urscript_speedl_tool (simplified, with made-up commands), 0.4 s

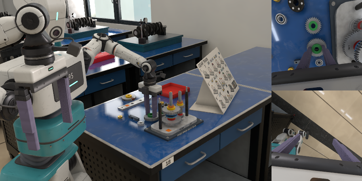R -219 333 676, 0 100 0, -34 0 -94, 128. L 38 696 1536, 0 100 0, 67 0 -74, 40. Base. Camera 731, -2 34 94, 100 6 0

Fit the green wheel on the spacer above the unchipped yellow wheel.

right: speedl(in_tool([0.000, 0.000, 0.000, 0.00, 0.00, 0.00]), a=5)
right: rq_move(0)
left: speedl(in_tool([0.000, 0.033, -0.195, 0.00, 0.00, 0.00]), a=5)
left: rq_move(198)
set_base([0.000, 0.000, 0.000])
